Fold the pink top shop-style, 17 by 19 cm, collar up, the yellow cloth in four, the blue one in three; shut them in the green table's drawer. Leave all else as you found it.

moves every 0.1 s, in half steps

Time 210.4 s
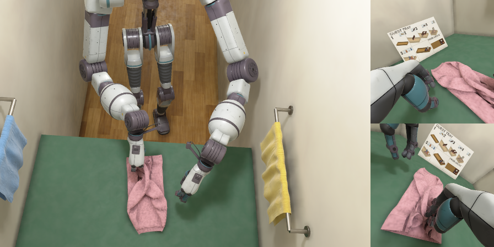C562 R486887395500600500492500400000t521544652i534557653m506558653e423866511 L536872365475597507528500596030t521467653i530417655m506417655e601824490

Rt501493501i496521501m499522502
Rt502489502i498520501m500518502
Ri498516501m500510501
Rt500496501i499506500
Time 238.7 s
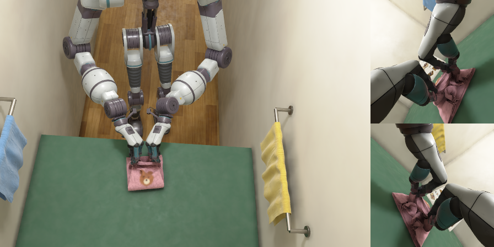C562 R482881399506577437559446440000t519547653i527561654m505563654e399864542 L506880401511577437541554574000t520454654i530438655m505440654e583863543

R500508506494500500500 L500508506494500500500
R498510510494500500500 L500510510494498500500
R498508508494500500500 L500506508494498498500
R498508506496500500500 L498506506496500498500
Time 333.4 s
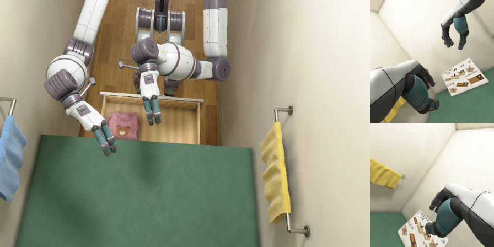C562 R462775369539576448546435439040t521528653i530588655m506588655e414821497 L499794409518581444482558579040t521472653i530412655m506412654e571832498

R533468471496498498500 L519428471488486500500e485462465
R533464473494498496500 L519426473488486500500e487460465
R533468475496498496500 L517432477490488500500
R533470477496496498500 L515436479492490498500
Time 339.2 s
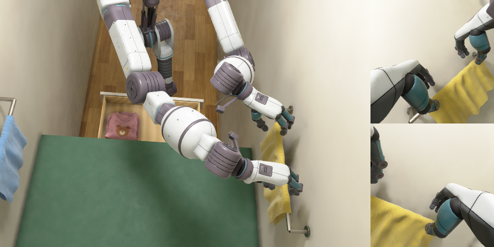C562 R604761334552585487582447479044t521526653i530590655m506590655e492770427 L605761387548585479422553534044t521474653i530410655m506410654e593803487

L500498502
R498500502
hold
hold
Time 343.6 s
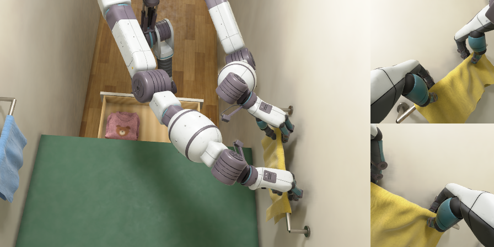C562 R610771333552585487582447479013t521541654i530572656m506578655e497771429 L611771384548585479422553533013t522455654i530417655m506426656e595809491

Lm500508497
hold
hold
hold
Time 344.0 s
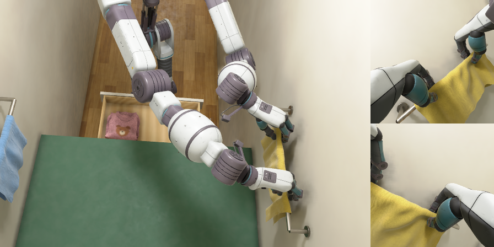C562 R610771333552585486582447480013t521541654i530572656m506578655e497771429 L611771384548585479422553533012t522455653i530418655m505426656e595809491

hold
hold
hold
hold
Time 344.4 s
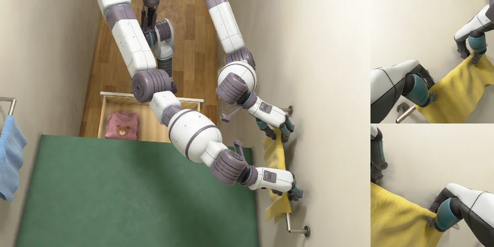C562 R610771333552585486582447480013t521541654i530572656m506578655e497771429 L611771384548585479422553533012t522455653i530418655m505426656e595809491

hold
hold
hold
hold
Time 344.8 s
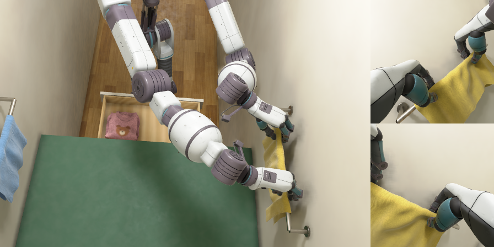C562 R610771333552585486582447480013t521541654i530572656m506578655e497771429 L611771384548585479422553533012t522455653i530418655m505426656e595809491

hold
hold
R496498498 L496498500
R496496498 L494496500
R494494498 L492494500
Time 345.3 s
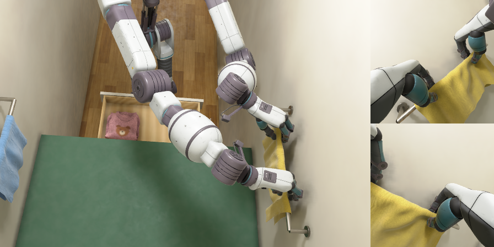C562 R610771333552585487582447480013t521541654i530572656m506578655e497771429 L611771384548585479422553533012t523455653i530418655m505426656e595809491

R492492498 L492492500
R490490498 L490488500
R490488500 L490488500
R488486500 L488488500
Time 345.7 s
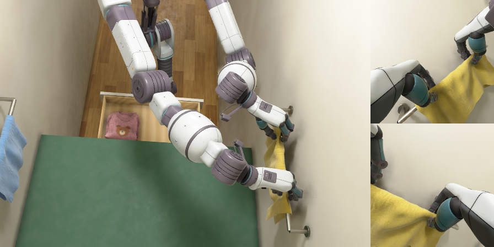C562 R610770333552585486582447480014t520541654i530572656m506577655e496771429 L610769384548585478422553533010t524454653i530421654m505427656e595808490

R488486500 L490492502t499488497i500506499
R492492500 L496498500t499493498i500501500m501507497
R498504500i500490497 L498504498t499497499i500501500
R502504498 L500502496t499501500i500499500m500503499
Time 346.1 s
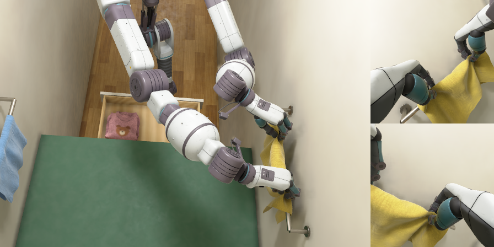C562 R607767333552584486582446479000t521549652i530567654m506573653e495770428 L609768385549585478422553533000t523446651i530424653m506429655e594807490

R502502498 L500500496m500503499
R500500498t501508497m500498499 L498498498t499502500
R498498500 L496496498
R500496500i499492497m500498500 L496494498t499500500
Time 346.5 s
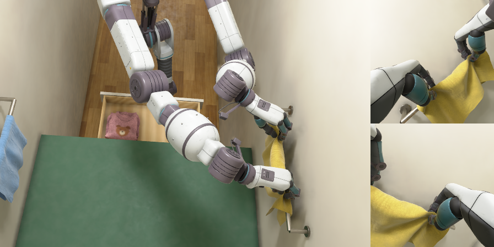C562 R607767333552584487582447479000t521549652i530567655m506571653e495771428 L609767384548585479422553534001t522448651i530423653m505430655e594807489

R500494500 L496492500
R498492500 L496490500
R496488500 L496490500
R494486502 L494488502i500499500
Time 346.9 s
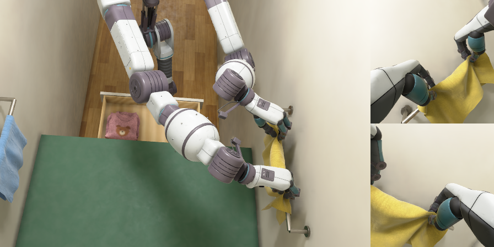C562 R607766332552585486582447479000t521549652i529567655m506571653e494770428 L608766384548585478422553534001t522448652i530423653m506431654e593806488

R492488502 L494488502
R494494500t502508498
hold
Ri500492497 L500502500
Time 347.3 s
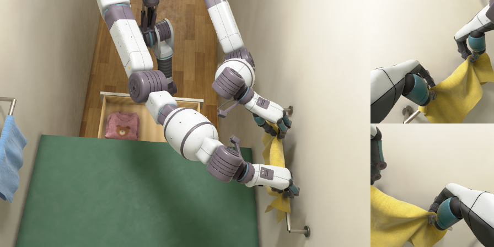C562 R606764333552584486582447479000t521550652i529567655m506571653e494770427 L607764384548585479422553533001t522448652i530422653m506431654e593805487

R502500500
Rt502508497i500491497
hold
R498500502
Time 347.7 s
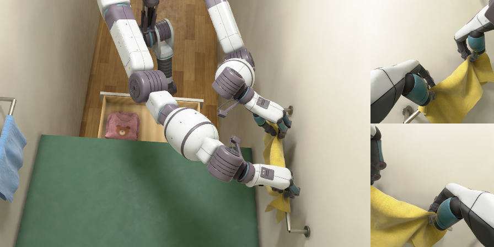C562 R606764333552584486582446479000t521549652i530567655m506571653e494770427 L607764385548585479422553533001t522448652i530422653m506431654e593805487

L500500500
R500500500
hold
hold
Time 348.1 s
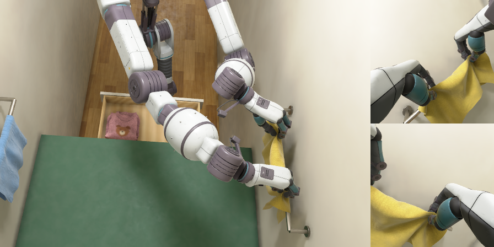C562 R606764333552585486582447479000t521549652i530566655m506571653e494770427 L607764384548585479422553533001t522448652i530422653m506431654e593805487

hold
hold
hold
hold
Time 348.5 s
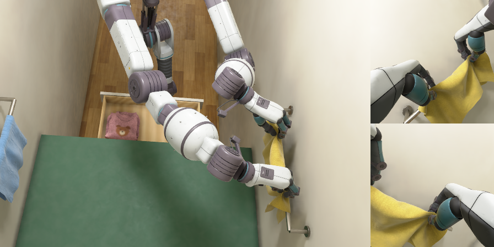C562 R606764333552584486582447479000t521549652i530566655m506571653e494770427 L607764385548585479422553533001t522448652i530422653m506431654e593805487

hold
hold
hold
hold
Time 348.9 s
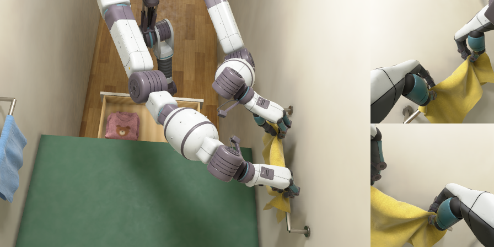C562 R606764333552584486582447479000t521549652i530566655m506571653e494770427 L607764385548585479422553533001t522448652i530422653m506431654e593805487

hold
hold
hold
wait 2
R498492500 L498492502500500498500
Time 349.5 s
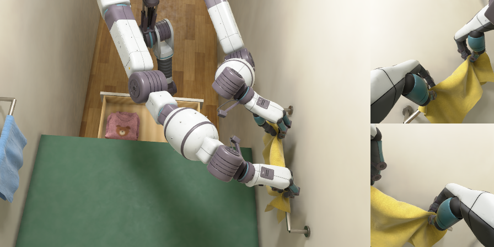C562 R606764333552585486582447479000t521549652i530566655m506571653e494770427 L607764385548585479422553533001t522448652i530422653m506431654e593805487

R498484498500500498500t502515495i499488495m500497499 L496484504500500496500t500497499i499502500m500502499
R496476498500500494500t503522492i499483493m500495498 L496478504500500494500t500494498i499504500m500503499e508484496
R494478500500500494500 L496476502t500494498i500504499e508482496
R494478498500500494500t503522491m501496498 L494474502500500496500i500503499
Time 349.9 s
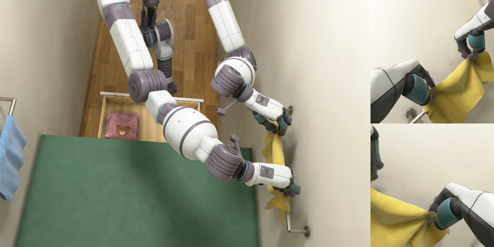C562 R605760333554583487580444479000t521551652i531567655m506569653e493769427 L606760385551583479424555534000t523446651i529424653m505432654e594802487

R494472498500500494500i498482492m501496498 L492470504498500494500i500503499
R490468498500500492500t504522491 L490470504498498492500t500495499
R486466499498500492500 L490466504500498490500
R484462499498500490500 L484462503500500490500
